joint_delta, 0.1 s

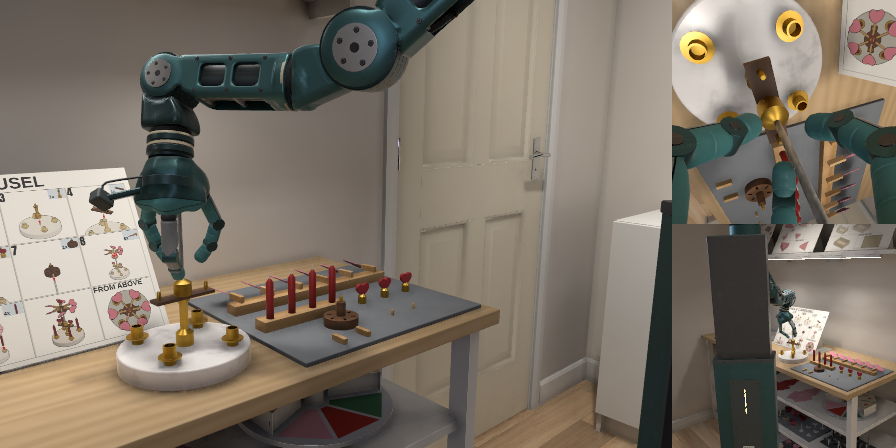R joints 18 41 49 18 -97 69, 572 -175 959, 3 -35 -94, 5 -93 35, 37, tips 0 -27 152, 23 13 153, -24 14 152. Torso joints 832. Base. Camera 352 635 1162, 0 -98 -18, -100 0 0

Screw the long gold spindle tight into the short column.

R498464563432414230499t500501500i500500500m500500500 B500500500
